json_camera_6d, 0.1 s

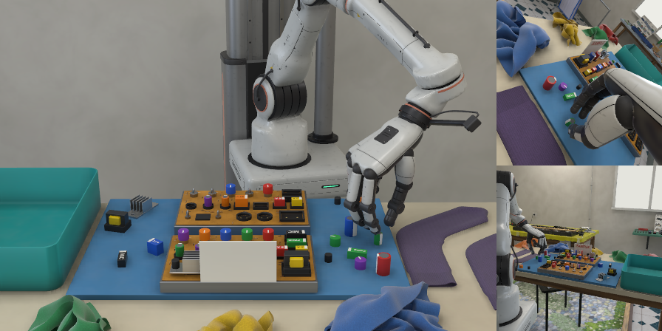R 254 104 1403, 1 93 38, -89 18 -41, 20, tips 21 46 176, 34 87 178, 9 87 178, -14 57 94, -30 55 84. Base. Camera 684, -1 -93 -37
{"arm": {"position": [0.254, 0.104, 1.403], "rotation": [0.447, 0.331, -0.831, -0.894, 0.177, -0.411], "gripper": 0.020, "thumb": [0.021, 0.046, 0.176], "index": [0.034, 0.087, 0.178], "middle": [0.009, 0.087, 0.178], "ring": [-0.014, 0.057, 0.094], "little": [-0.030, 0.055, 0.084]}, "base": [0.000, 0.000, 0.000]}

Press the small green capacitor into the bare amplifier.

{"arm": {"position": [0.254, 0.107, 1.405], "rotation": [0.448, 0.331, -0.831, -0.894, 0.179, -0.410], "gripper": 0.020, "thumb": [0.021, 0.046, 0.176], "index": [0.034, 0.087, 0.178], "middle": [0.009, 0.087, 0.177], "ring": [-0.014, 0.058, 0.093], "little": [-0.030, 0.055, 0.084]}, "base": [0.000, 0.000, 0.000]}
